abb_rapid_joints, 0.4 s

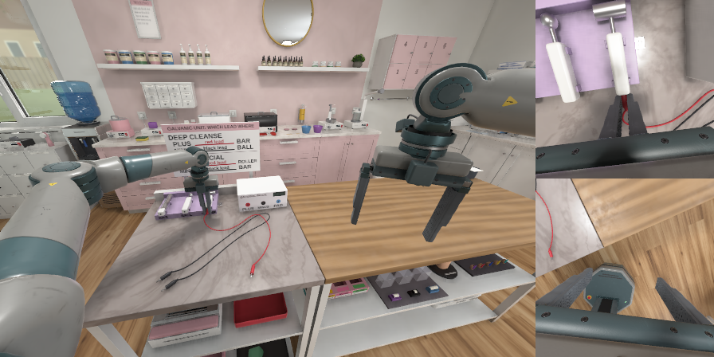R joints 116 30 -87 107 -64 98 -100, 512 -100 279, 0 0 -100, 0 -100 0, 128. L joints 100 61 -105 81 -86 83 -129, 638 527 47, 2 1 -100, 52 -85 0, 11. Torso joints 594. Base. Camera 140 36 547, 82 33 -47, 37 -93 0
T_ROB_R: MoveAbsJ [115.9,29.6,-87.4,107.0,-63.9,97.7,-100.3], vmax, fine, tool0;
T_ROB_R: g_MoveTo 128.0;
T_ROB_L: MoveAbsJ [99.6,61.3,-105.0,81.2,-85.7,83.4,-129.2], vmax, fine, tool0;
T_ROB_L: g_MoveTo 10.7;
Set_torso [593.6];
Set_base [0.0,0.0,0.0];

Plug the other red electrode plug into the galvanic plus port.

T_ROB_L: MoveAbsJ [100.0,61.4,-104.8,81.3,-85.5,84.0,-129.2], vmax, fine, tool0;
T_ROB_L: g_MoveTo 31.7;
